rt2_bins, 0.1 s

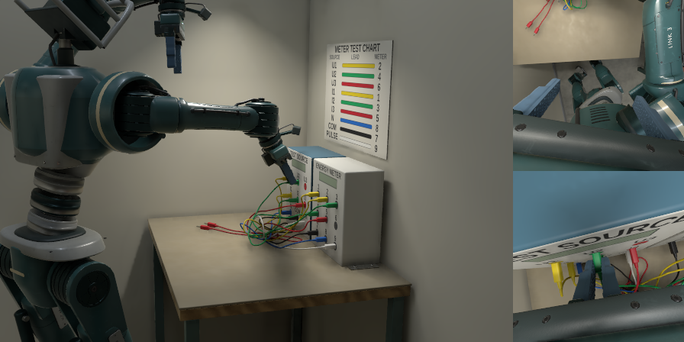R 651 -221 164, 40 -28 -87, -58 -81 -1, 11. L 258 -132 507, -8 -12 -99, -76 -63 14, 110. Base. Camera -771 -1243 520, 76 62 -19, 63 -77 1

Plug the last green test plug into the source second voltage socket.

0 128 128 128 128 128 128 254 128 128 128 128 128 128 0 128 128 128
